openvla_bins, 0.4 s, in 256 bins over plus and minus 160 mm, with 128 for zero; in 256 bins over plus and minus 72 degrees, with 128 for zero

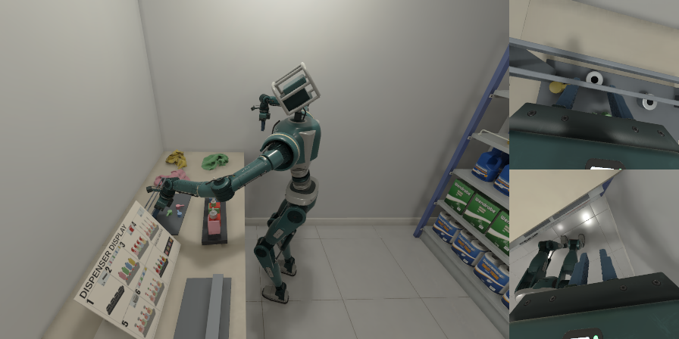R 59 -291 1712, -4 87 50, 21 -48 85, 22. L -509 220 1240, -55 73 40, -2 -49 87, 52. Base. Camera 883, 4 -87 -50

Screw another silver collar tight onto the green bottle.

128 128 128 128 128 128 50 116 144 137 129 128 128 121 128 128 128
